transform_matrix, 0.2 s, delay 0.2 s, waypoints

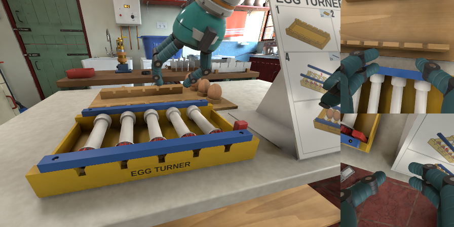R 428 -99 123, 32 23 -92, 83 -54 16, 32, tips 0 -25 145, 12 24 147, -12 24 146. L 494 149 105, 29 51 -81, 62 -75 -25, 51, tips 0 35 146, 12 -34 147, -12 -34 147. Base. Head 22 25. Camera 187 35 170, 84 34 -42, 38 -93 0
right matrix: 0.457 0.828 0.325 0.428 0.812 -0.538 0.227 -0.099 0.363 0.160 -0.918 0.123; gripper: 0.032; thumb: 0.000 -0.025 0.145; index: 0.012 0.024 0.147; middle: -0.012 0.024 0.146
left matrix: 0.731 0.618 0.291 0.494 0.429 -0.746 0.509 0.149 0.531 -0.248 -0.810 0.105; gripper: 0.051; thumb: 0.000 0.035 0.146; index: 0.012 -0.034 0.147; middle: -0.012 -0.034 0.147
base: 0.000 0.000 0.000
head: 0.384 0.435

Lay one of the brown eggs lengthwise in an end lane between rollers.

right matrix: 0.457 0.827 0.327 0.427 0.813 -0.538 0.223 -0.099 0.361 0.164 -0.918 0.122; index: 0.012 0.023 0.146; middle: -0.012 0.024 0.147
left matrix: 0.721 0.147 0.678 0.550 -0.111 -0.940 0.322 0.117 0.684 -0.307 -0.661 0.105; middle: -0.012 -0.034 0.146
head: 0.381 0.433
